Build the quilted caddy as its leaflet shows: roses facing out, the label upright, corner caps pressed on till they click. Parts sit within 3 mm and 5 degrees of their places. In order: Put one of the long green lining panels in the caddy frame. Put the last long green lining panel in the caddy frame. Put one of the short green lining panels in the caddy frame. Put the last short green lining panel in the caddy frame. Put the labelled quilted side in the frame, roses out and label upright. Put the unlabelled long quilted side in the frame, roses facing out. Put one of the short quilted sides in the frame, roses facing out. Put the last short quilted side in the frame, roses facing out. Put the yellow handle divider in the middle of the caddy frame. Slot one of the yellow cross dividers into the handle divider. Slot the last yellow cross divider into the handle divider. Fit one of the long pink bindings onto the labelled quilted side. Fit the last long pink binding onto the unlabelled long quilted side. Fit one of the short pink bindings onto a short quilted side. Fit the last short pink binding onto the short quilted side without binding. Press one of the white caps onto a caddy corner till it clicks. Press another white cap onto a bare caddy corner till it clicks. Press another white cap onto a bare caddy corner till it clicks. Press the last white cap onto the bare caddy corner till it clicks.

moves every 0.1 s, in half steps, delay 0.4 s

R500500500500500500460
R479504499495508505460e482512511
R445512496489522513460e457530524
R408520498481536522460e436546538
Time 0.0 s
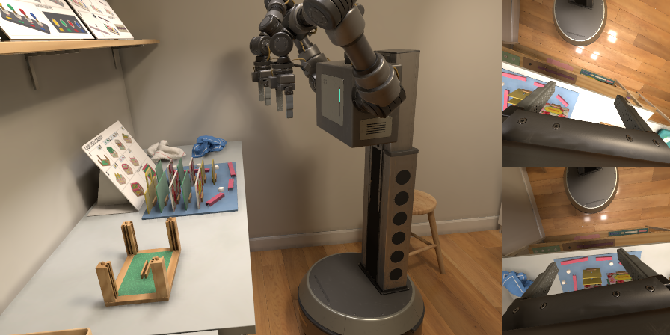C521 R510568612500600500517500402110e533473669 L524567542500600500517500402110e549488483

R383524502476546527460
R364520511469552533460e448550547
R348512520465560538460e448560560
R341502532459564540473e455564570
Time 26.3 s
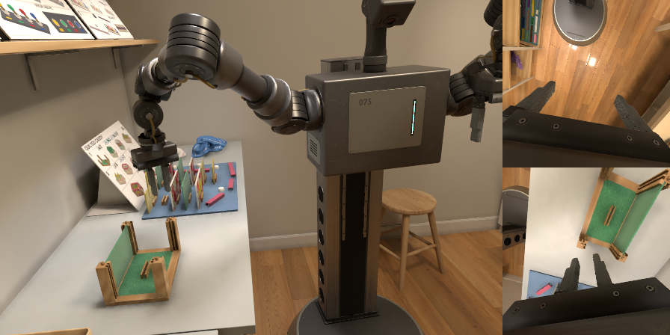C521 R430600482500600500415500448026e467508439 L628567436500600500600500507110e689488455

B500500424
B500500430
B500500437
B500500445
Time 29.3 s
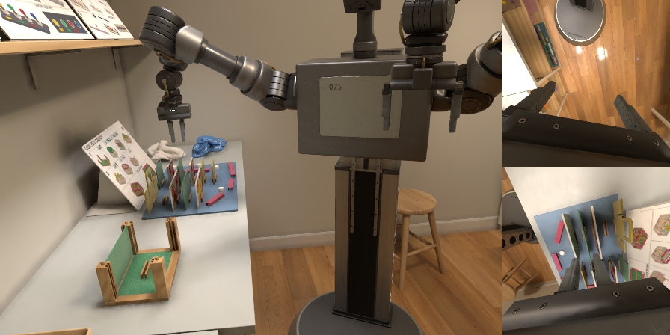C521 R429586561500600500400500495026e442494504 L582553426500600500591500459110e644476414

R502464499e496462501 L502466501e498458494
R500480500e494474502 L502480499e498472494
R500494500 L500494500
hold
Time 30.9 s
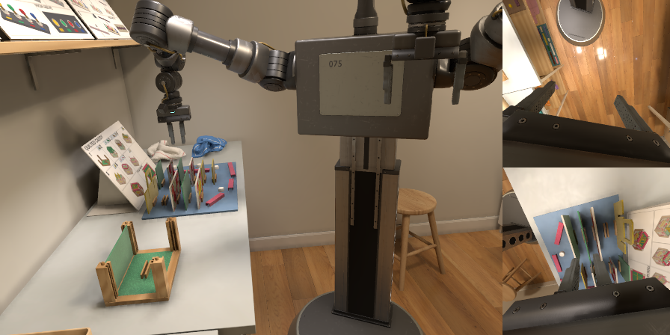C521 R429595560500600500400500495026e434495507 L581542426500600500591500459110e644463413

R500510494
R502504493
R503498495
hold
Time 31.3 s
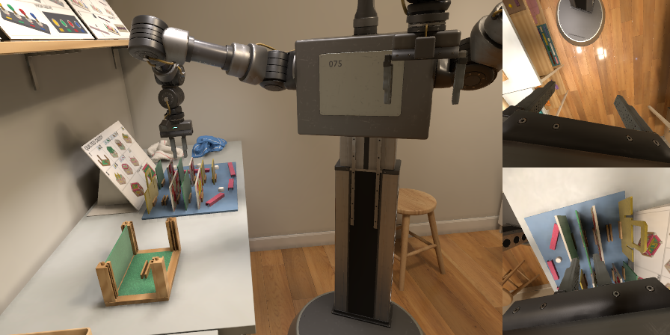C521 R429604559500600500400500495026e431502508 L581542426500600500591500459110e644463413

hold
hold
R502520499
R502544501
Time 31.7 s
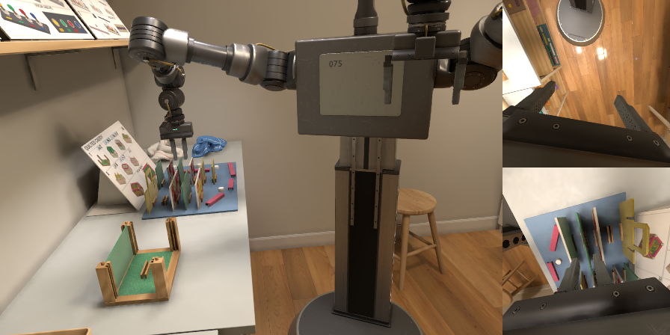C521 R429604558500600500400500495026e431502507 L582542426500600500591500459110e644463413

R502564501
R502572501
R502576501
R502574501
R502558499e490534515
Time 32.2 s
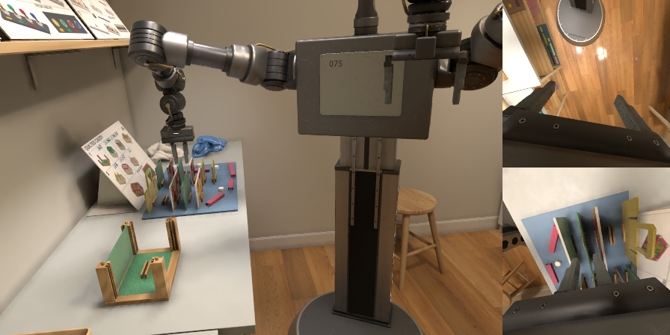C521 R430610559500600500400500495026e430505508 L582542426500600500591500459110e644463413

R502540499
R502520499
R501506502
hold
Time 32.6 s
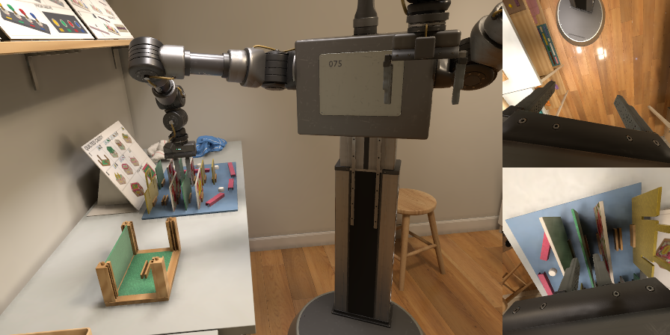C521 R430626559500600500400500495026e426516512 L581542426500600500591500459110e644463413

hold
hold
R500500500500500500474
hold
hold
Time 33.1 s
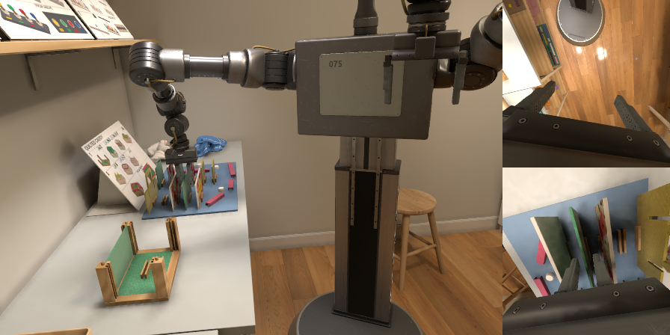C521 R430628559500600500400500495026e426518513 L582542426500600500591500459110e644463413

hold
hold
hold
R498496499
R498478499
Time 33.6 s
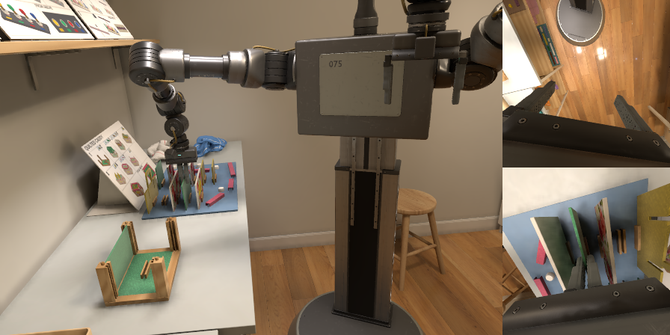C521 R430628559500600500400500495003e426518513 L582542426500600500591500459110e644463413

R498456499
R498428501
R498410499
R501410496
R502426485
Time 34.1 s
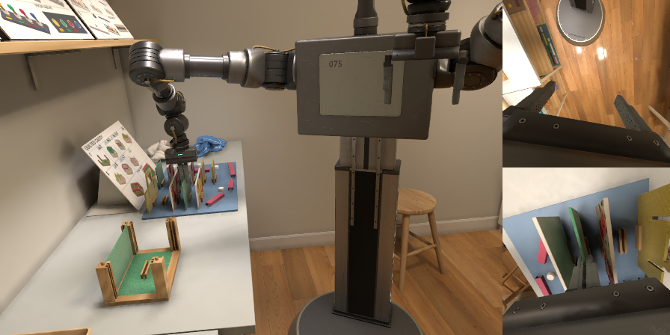C521 R430626559501600500400501495003e427515512 L581542426500600500591500459110e644463413

R505446455
R505460424
R506474399
R507482386e559474402
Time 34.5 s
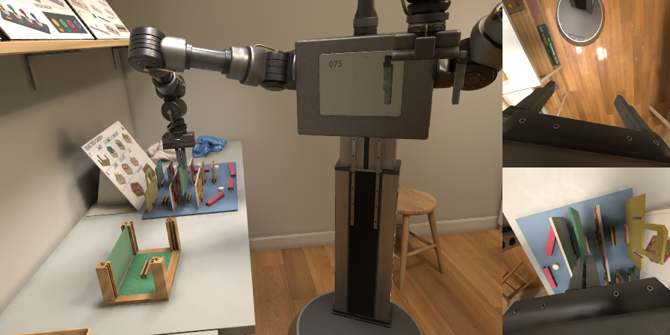C521 R430610558500600500400500495003e431505507 L582542426500600500591500459110e644463413

R508488382
R506488383
R508490384
R508490384
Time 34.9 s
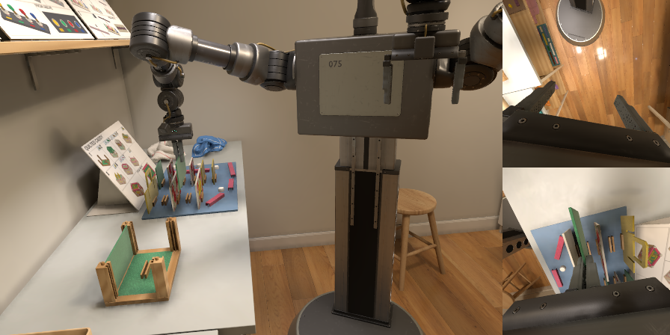C521 R431603543500600500400500495003e440499490 L581542426500600500591500459110e644463413

R508490382
R506488383
R506488383e583488440
R506488384e580488450
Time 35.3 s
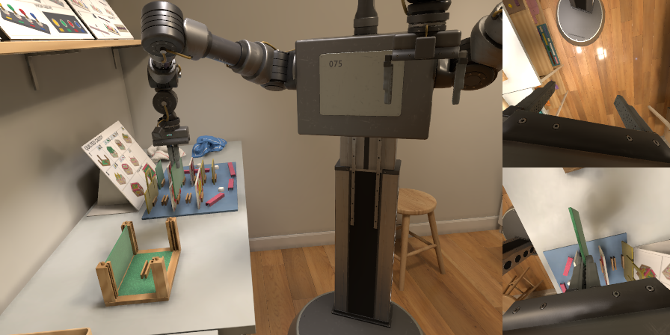C521 R432601520500600500400500495003e454496472 L581542426500600500591500459110e644463413

R506488383e577490457
R506488383e571494463
R508490382e565496470
R508490382
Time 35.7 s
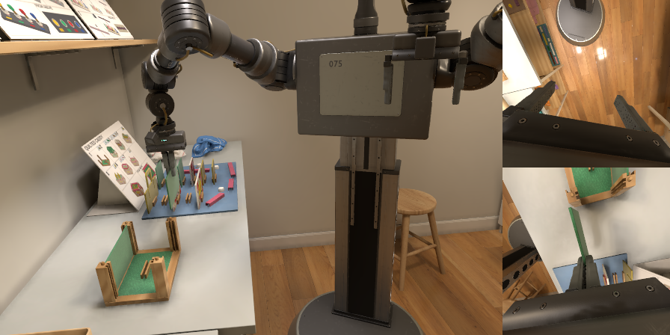C521 R433599497500600500400500495003e471495459 L582542426500600500591500459110e644463413

R506490384
R505490387
R506500399
R505512418
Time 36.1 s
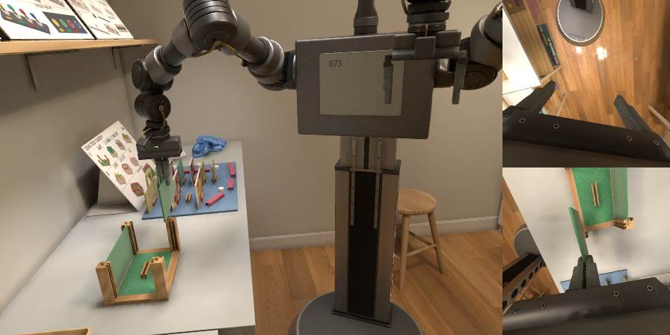C521 R435597475500600501400500495003e484494453 L582542426500600500591500459110e644463413

R503522448
R501524473
R500518492
hold
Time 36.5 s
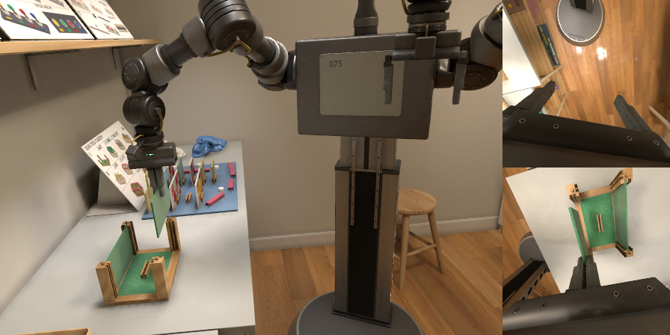C521 R436595456500600501400500495003e489495450 L582542426500600500591500459110e644463413

hold
hold
hold
R500508500
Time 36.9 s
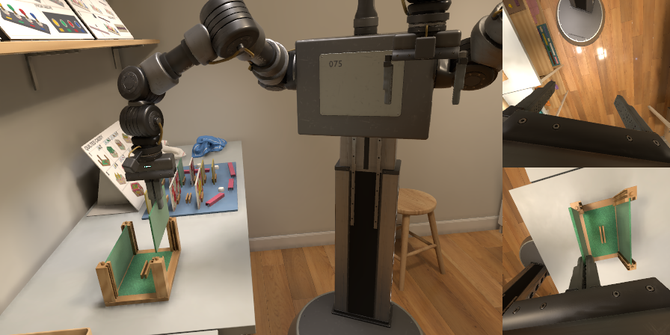C521 R436600448500600500400500495003e490499448 L581542426500600500591500459110e644463413

R500516500
R500520500
R500516500
hold
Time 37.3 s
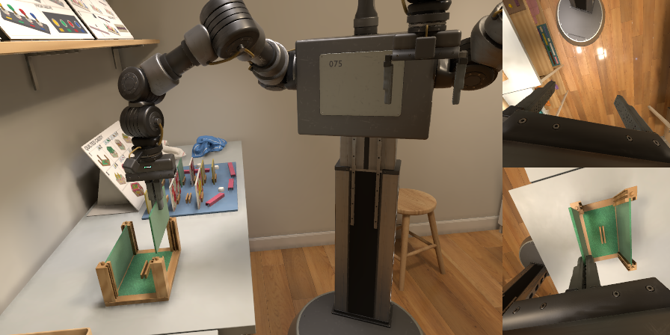C521 R436600448500600500400500495003e490499448 L582542426500600500591500459110e644463413

hold
hold
R501518502e494506500
R500538500
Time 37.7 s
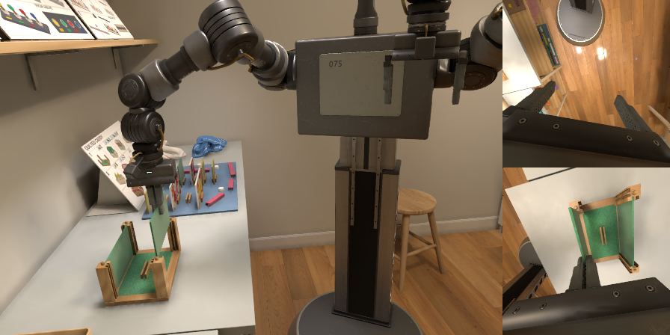C521 R436603448500600500400500495003e489502448 L581542426500600500591500459110e644463413

R500564500
R500578500500500500500
R500582500
R500572500
R501554502
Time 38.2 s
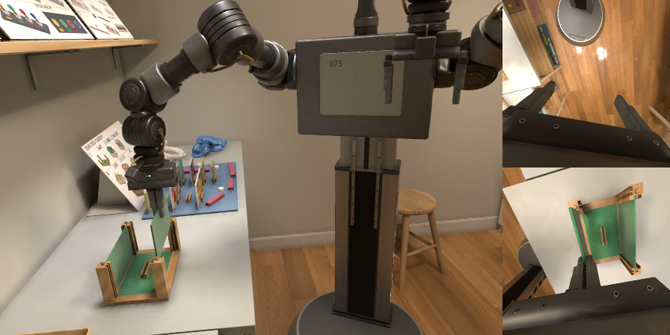C521 R436608448500600500400500495003e488505447 L582542426500600500591500459110e644463413

R501536502
R500518500
R500506500
hold
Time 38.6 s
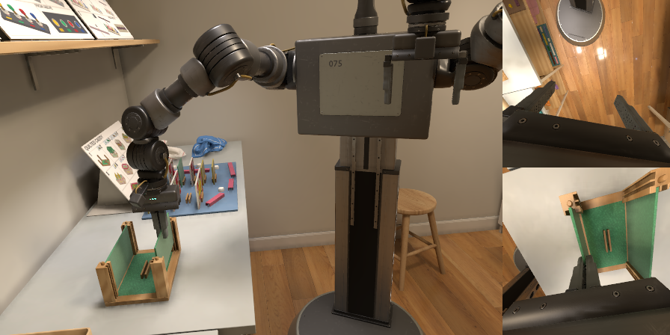C521 R436623448500600500400500495003e485516445 L581542426500600500591500459110e644463413

hold
hold
R500498500500500500523
hold
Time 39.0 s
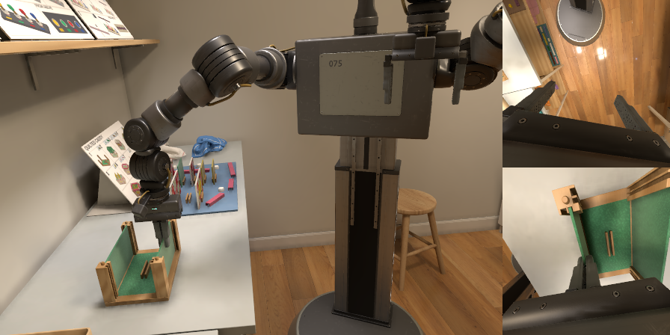C521 R436626448500600500400500495003e485518445 L582542426500600500591500459110e644463413

R500500500
hold
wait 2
R500496500
R500478500
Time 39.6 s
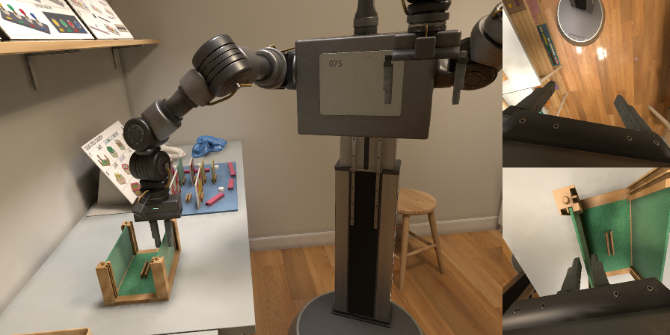C521 R436626448500600500400500495026e485518445 L582542426500600500591500459110e644463413

R501458502
R498446515e504454507
R497448534
R493462568
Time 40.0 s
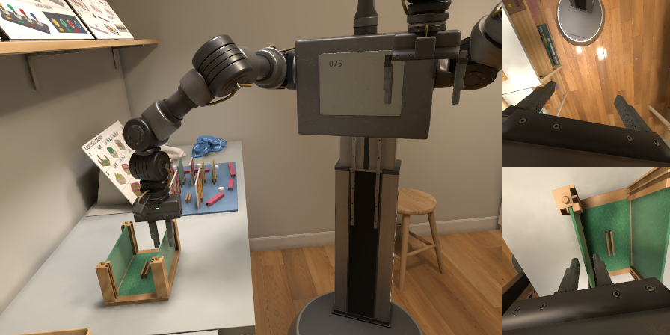C521 R436626448500600500400500495026e485518445 L582542426500600500591500459110e644463413

R488476596
R484490618
R483496623
R484498626e434500532
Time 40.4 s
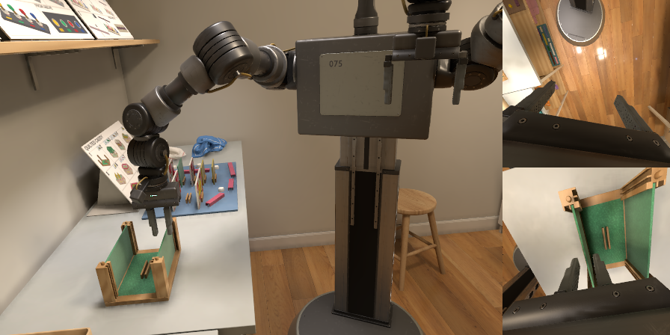C521 R436617451500600500400500495026e485511446 L582542426500600500591500459110e644463413

R484498624e429496537
R484496624e422498548
R484498624e421500552
R485498624
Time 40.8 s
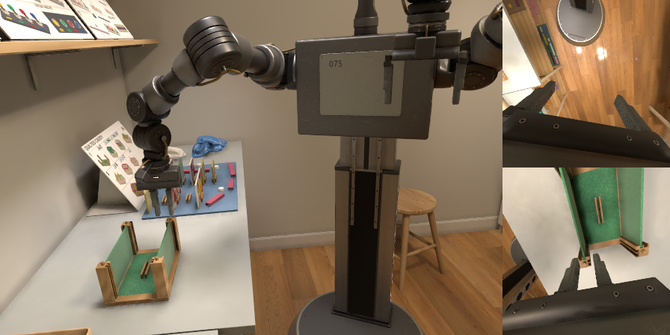C521 R433614475500600500400500495026e475509451 L582542426500600500591500459110e644463413

R484498624
R484498626
R485498624
R485498624
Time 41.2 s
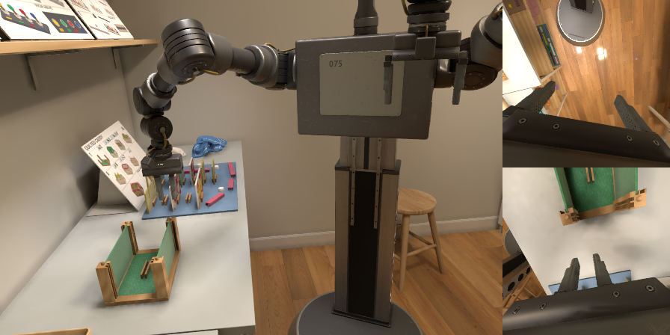C521 R430613498500600500400500495026e460509462 L582542426500600500591500459110e644463413

R485496624
R484496624
R484498624
R484498624e446506610
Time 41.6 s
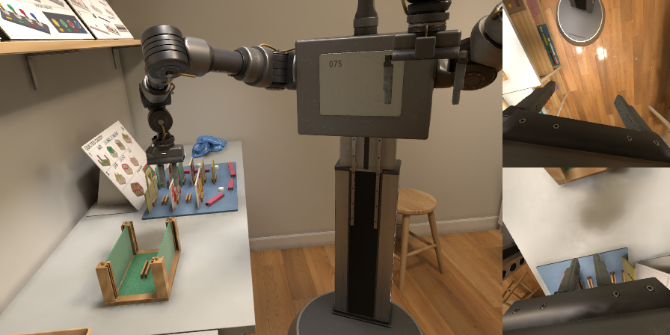C521 R427613523500600500400500495026e444511478 L581542426500600500591500459110e644463413

R485498624e455506609
R486496626e462508614
R485498624
R485496624
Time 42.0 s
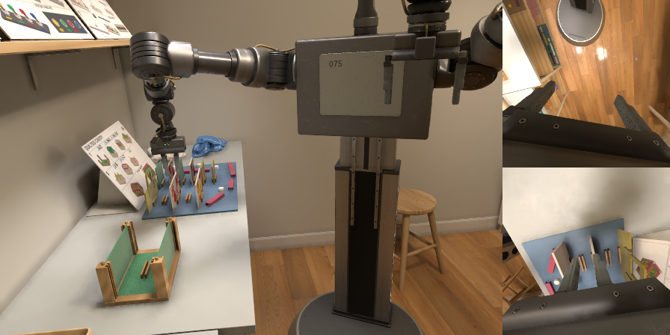C521 R424613547500600499400500495026e432512498 L582542426500600500591500459110e644463413

R485498622
R484498624
R484500620
R488508609
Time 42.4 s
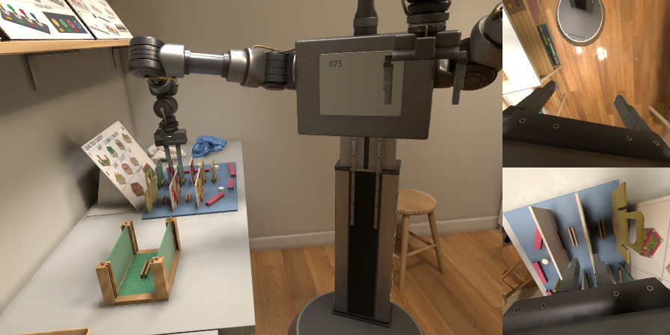C521 R421612571500600499400500495026e425515520 L582542426500600500591500459110e644463413

R491516589
R493524558
R496526530
R498518509
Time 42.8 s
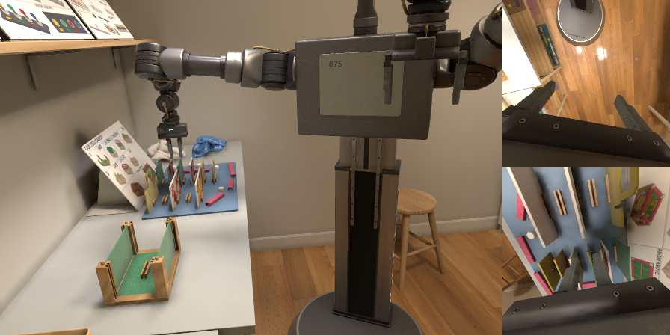C521 R418612595500600499400500495026e424519542 L581542426500600500591500459110e644463413

hold
hold
hold
hold
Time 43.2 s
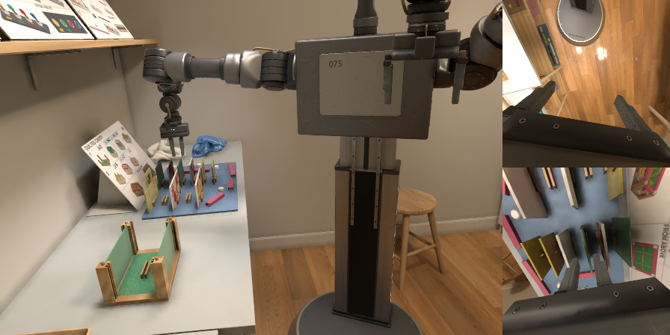C521 R416617605500600499400500495026e425522551 L581542426500600500591500459110e644463413

R498514499
R498530499500498500500
R499544498
R500546500
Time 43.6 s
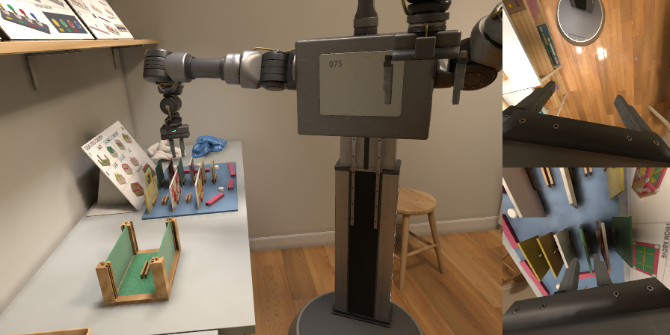C521 R416617605500600500400500495026e425522551 L582542426500600500591500459110e644463413

R499538498
R499528498
hold
hold
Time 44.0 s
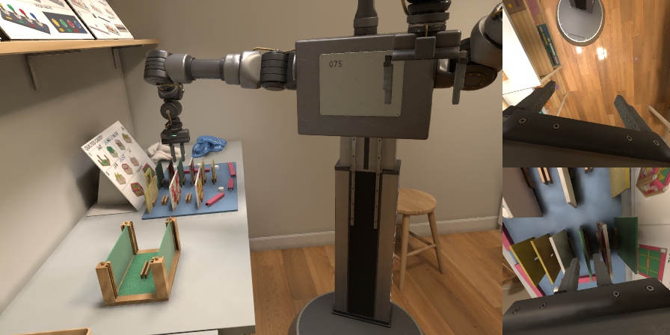C521 R416624605500600500400500495026e425524553 L581542426500600500591500459110e644463413

R500500500
hold
hold
R500500500500500500474
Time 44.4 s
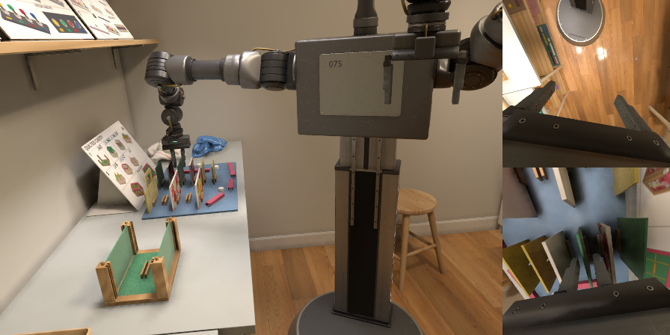C521 R416628605500600500400500494026e425525554 L582542426500600500591500459110e644463413

hold
hold
hold
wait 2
R498488499
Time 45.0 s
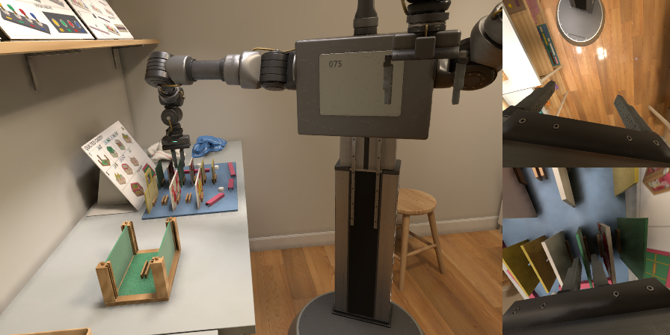C521 R416628605500600500400500494005e425525554 L582542426500600500591500459110e644463413

R498466499
R498438499
R498410501
R499402498e500456477
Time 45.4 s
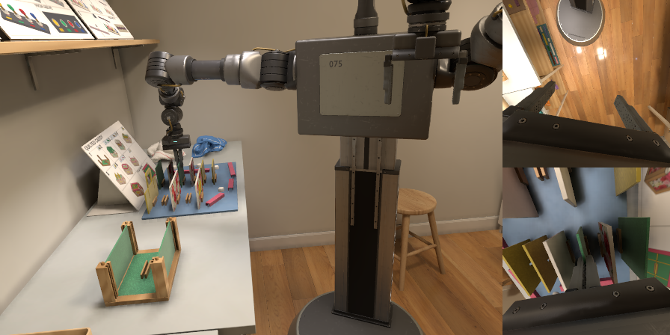C521 R417628605501600500400501495003e425525554 L582542426500600500591500459110e644463413

R501410496e504444484
R500432477500504500500e505440472
R504450451500508500500
R504466420499516498500
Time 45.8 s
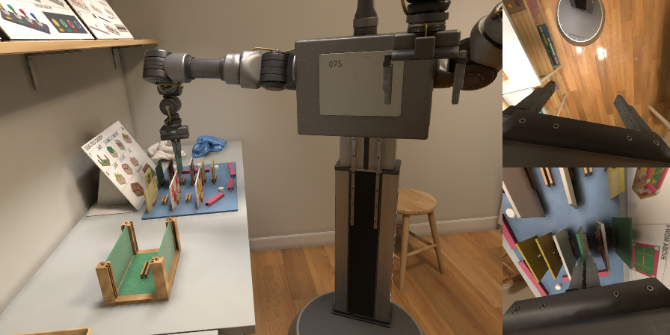C521 R416613605500600500400500494003e425520549 L581542426500600500591500459110e644463413

R504478398499526498500
R503488387499536498500
R504492391500540500500
R505492393500540500500
